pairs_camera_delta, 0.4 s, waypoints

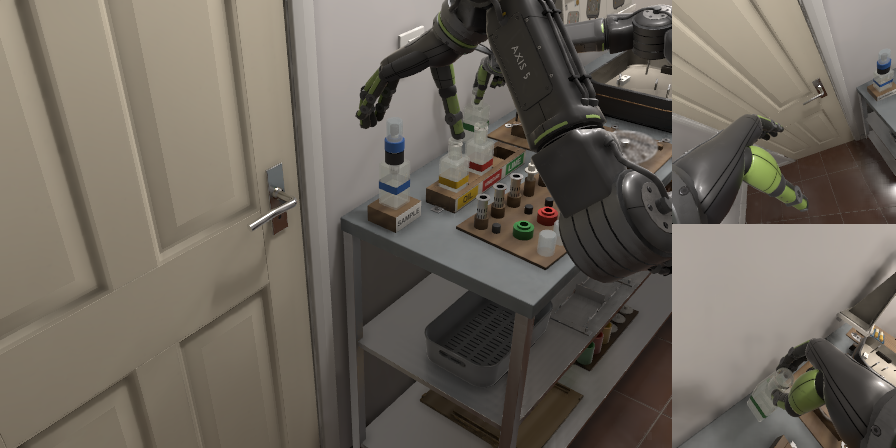R 354 -321 1731, -17 70 69, 23 -65 72, 24, tips 15 27 124, 24 66 125, 7 66 124, -10 40 62, -21 40 56. L 104 -134 913, 5 84 54, 86 25 -46, 96, tips 15 12 123, 21 -106 124, 4 -106 125, -13 -107 122, -28 -104 102. Base. Camera 831, -4 -84 -54

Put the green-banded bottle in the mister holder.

R: position x=+11 y=-13 z=-49 rotation rx=+0.0 ry=+0.2 rz=+0.1 grip=-15 thumb thumb_x=+1 thumb_y=+9 thumb_z=-2 index index_x=-1 index_y=-4 index_z=-1 middle middle_x=+0 middle_y=-4 middle_z=-1 ring ring_x=+0 ring_y=+1 ring_z=-4 little little_x=+0 little_y=+0 little_z=-3 | L: position x=+0 y=+0 z=-1 rotation rx=+0.1 ry=+0.0 rz=+0.0 | base forward=+0 left=+0 turn_left=+0.0
